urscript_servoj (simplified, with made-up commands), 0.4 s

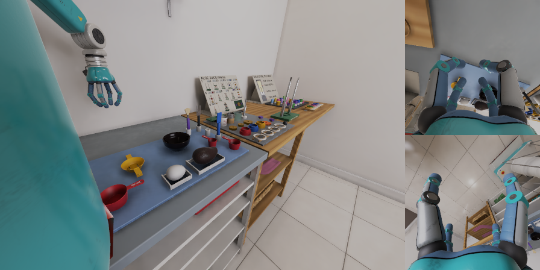R joints 88 87 -62 105 -70 103 130, 410 -388 351, 0 0 -100, 1 100 0, 126, tips 0 -73 123, 72 0 123, 0 72 123, -72 0 123. L joints 15 128 -66 91 -40 53 26, 196 709 181, -1 -3 -100, 40 92 -3, 39, tips 0 26 123, 26 0 123, 0 -27 123, -26 0 123. Torso joints 426. Base. Head 50 25. Camera 136 70 292, 58 69 -42, 76 -64 0
right: servoj([1.5290, 1.5265, -1.0822, 1.8249, -1.2304, 1.8014, 2.2767])
right: rq_move(0)
right: set_thumb([0.000, -0.073, 0.123])
right: set_index([0.072, 0.000, 0.123])
right: set_middle([0.000, 0.072, 0.123])
right: set_ring([-0.072, 0.000, 0.123])
left: servoj([0.2590, 2.2324, -1.1458, 1.5867, -0.6912, 0.9261, 0.4491])
left: rq_move(176)
left: set_thumb([0.000, 0.026, 0.123])
left: set_index([0.026, 0.000, 0.123])
left: set_middle([0.000, -0.027, 0.123])
left: set_ring([-0.026, 0.000, 0.123])
set_torso([0.426])
set_base([0.000, 0.000, 0.0000])
set_head([0.8702, 0.4366])

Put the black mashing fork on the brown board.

right: servoj([1.5293, 1.5254, -1.0824, 1.8241, -1.2301, 1.8022, 2.2770])
left: servoj([0.1634, 1.9691, -0.6115, 1.4937, -1.0778, 1.1737, 1.2597])
set_base([0.000, 0.000, 0.0003])
